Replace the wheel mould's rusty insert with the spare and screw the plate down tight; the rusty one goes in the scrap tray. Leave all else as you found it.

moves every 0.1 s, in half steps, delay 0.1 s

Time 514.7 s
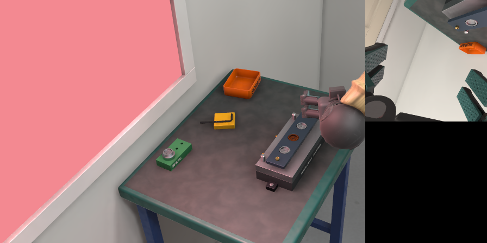C538 R563685484516539590401509514112e643589467

hold
R489504505492490477500
R473510514481472445500
R463514523475460424500
R461514523474456420500
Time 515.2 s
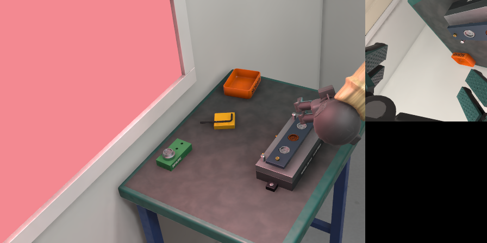C538 R558687487516545588410543494112e641593473

R460514521474454420500
R462514521475454424500
R464514520475452426500
R464514518476450428500
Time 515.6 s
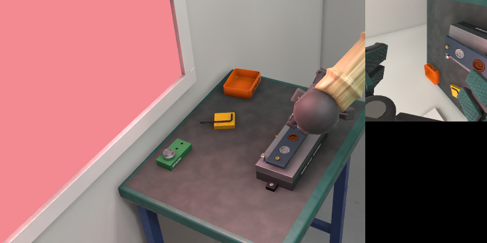C538 R549690491515553584458580457112e638599482

R462514519475448430500e489532542
R462514521475446430500e491534542
R463514523477444432500e489532536
R464512520478442434500
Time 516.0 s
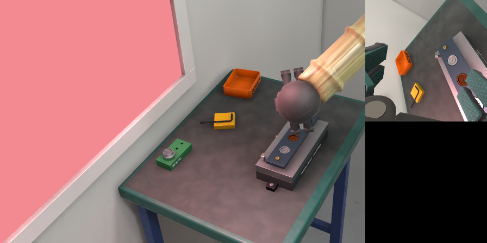C538 R541693496513561578524575438112e635606490

R464512518478440434500
R462514521478440436500
R462514521479438437500
R464512518479438439500
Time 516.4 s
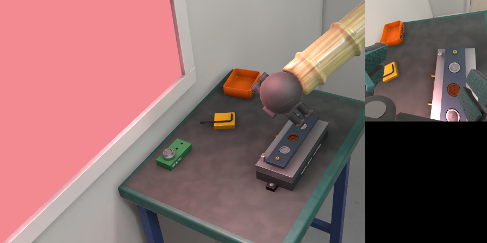C538 R533696500511568572580537453112e632613496

R475508513486456458500
R489504505496482485500
R499500498499496498500
hold
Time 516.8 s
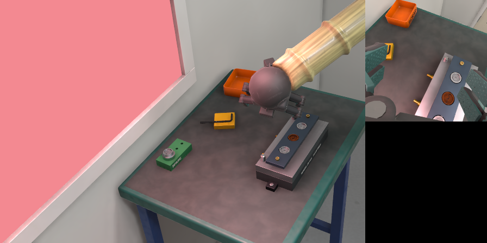C538 R529697502510571570593518468112e631615498

R500500500500498500486
R477512513493480483500
R447526527485456461500
R428538539482442449484
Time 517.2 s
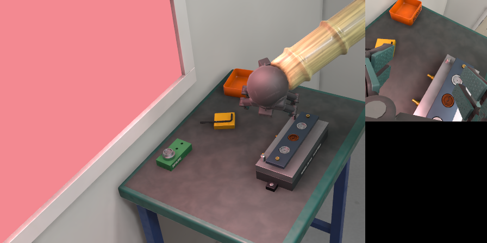C538 R524700505509573567599502483098e627620500

R426538539484436448500
R427534537482432449481
R429534536482432451500
R430536538483434455482
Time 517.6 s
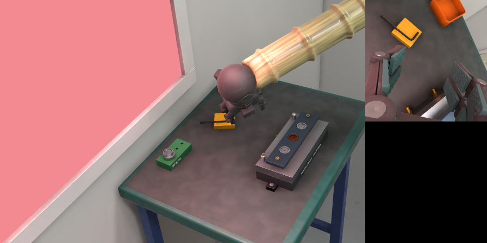C538 R508708513508579560588465534069e617632503

R430534538486432456500
R429534536486432458500
R429534536484432459485
R431534536485432461500
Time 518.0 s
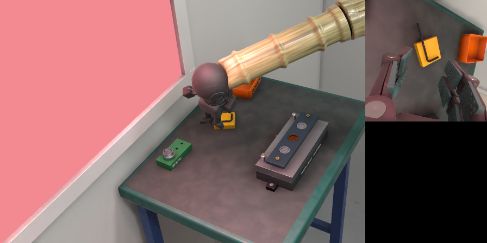C538 R492716521507584553544450574043e606646503

R433532535488432464500
R454520523494454477500
R484506509498482492500
hold
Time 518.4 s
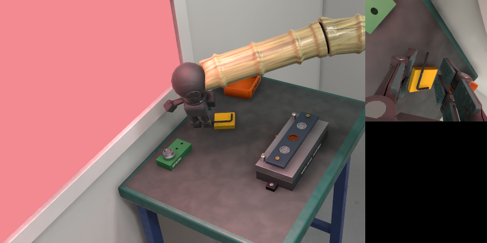C538 R482721526505587549507450586040e599655501

hold
R500518508501500502474
R501536518
R503542524
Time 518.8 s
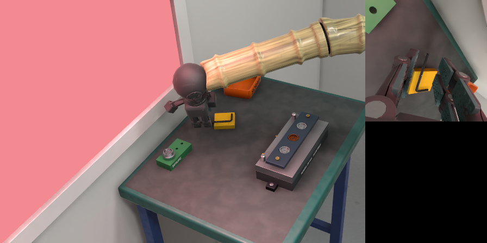C538 R483724528504587550508450586015e599657502

R501536520
R502526514
R501518510
R500510506
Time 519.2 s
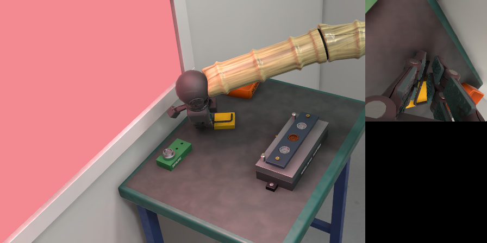C538 R483730532504587550508450586014e599660504

R501504502500500500486
hold
hold
hold
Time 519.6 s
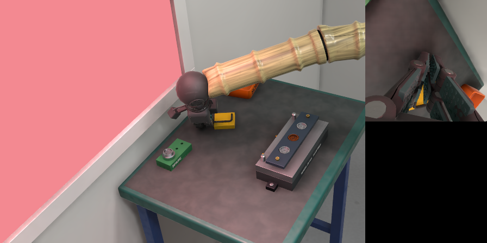C538 R483731532504587550508450586004e599660504

R500496500
R499478498
R503454495499502504500
R519430485495512520500
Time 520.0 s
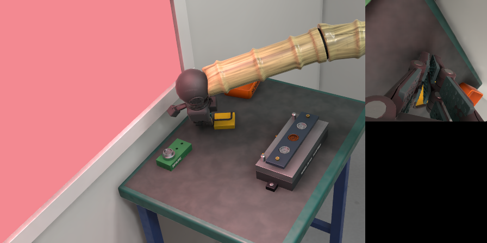C538 R483726532503587549509451586004e600658504

R536416473490524538500
R550416463485530550500
R556426455478536556500
R559442452472538557500
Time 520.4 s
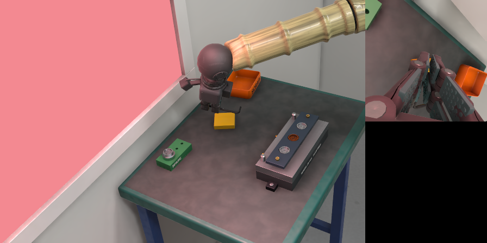C538 R493709525482589542543468585004e622644515

R561458452468540559500
R563472449464540558500
R562478448460538557500
R563486449457536553500
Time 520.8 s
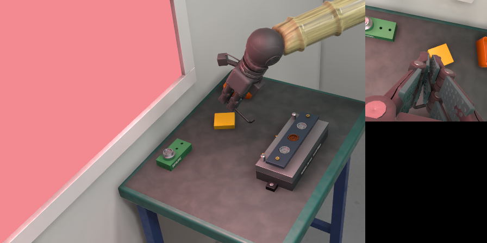C538 R506701514454584530571514569004e648640527

R561490452454536552500e610532553
R561494450450534551500e608546551
R561500450447530550500e603558548
R563510449444528546500e598574548
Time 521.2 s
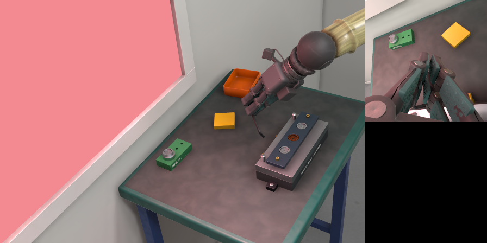C538 R520700503430569517570561536004e672648538

R561520450444526545500e590594548
R551534459450518539500
R539542468462512529500
R519530480479506514500
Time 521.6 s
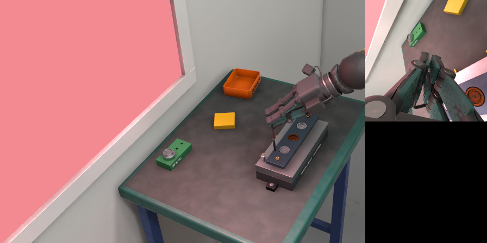C538 R531706495415551507551586500004e687668546

R506512492493502504500
R499502498498500501500
R500500500
hold
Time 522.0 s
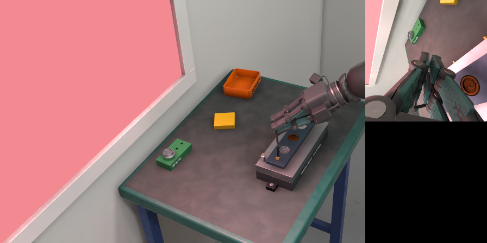C538 R532707494413550506550587496004e688671547

R498504501
R498510501
R499512502
R498508501
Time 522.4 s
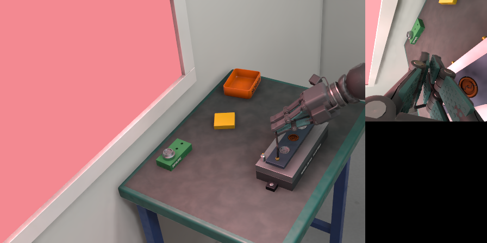C538 R532709494413550506550587496004e688672547

R499508498
R499508498
R500506500502500499500
hold
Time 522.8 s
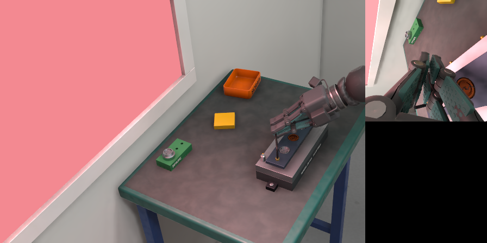C538 R531710494413549506549587496004e687672547

hold
R490502501502484499500
R478502502502468499500
R475502501502462499500e502470493
R475502499502466501500e493466491
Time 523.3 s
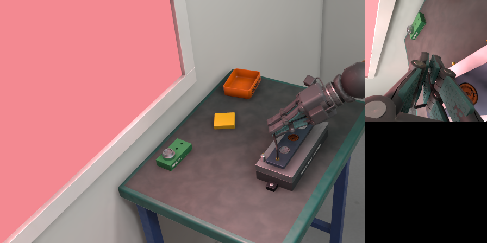C538 R528710495414550492550587504004e688668546

R479500498502470501500e485474492
R478500496504472501500e484508502
R478500496504474501500e481556514
R478502496501472502500e478584518
